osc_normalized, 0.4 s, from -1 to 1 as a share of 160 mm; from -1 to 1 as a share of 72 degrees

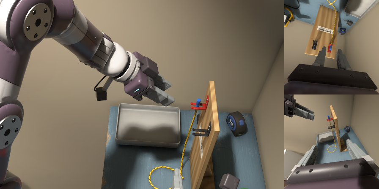R 443 50 340, 51 70 -50, 79 -61 -6, 94. L 503 270 361, 64 -31 -70, 44 90 0, 37. Camera 119 -171 1058, 37 52 -77, 84 -54 4

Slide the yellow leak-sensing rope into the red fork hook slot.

[0.003, 0.001, -0.001, 0.000, 0.000, 0.000, -1.00, -0.042, 0.020, 0.021, 0.000, 0.000, 0.000, 0.22]
